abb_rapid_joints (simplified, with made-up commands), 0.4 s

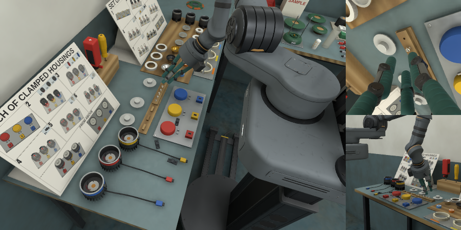R joints 27 42 63 135 108 44 47, 435 -248 869, 52 15 -84, -80 -25 -54, 25. Torso joints 874. Base. Camera 272 449 1521, 10 -62 -78, -96 -28 10
MoveAbsJ [27.5,41.8,63.0,134.9,107.9,44.3,47.5], v10, fine, tool0;
g_MoveTo 24.9;
Set_torso [873.6];
Set_base [0.0,0.0,0.0];

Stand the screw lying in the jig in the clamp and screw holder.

MoveAbsJ [5.0,51.5,53.5,140.7,128.4,28.2,42.6], v300, fine, tool0;
g_MoveTo 75.3;
Set_base [0.0,0.1,0.0];
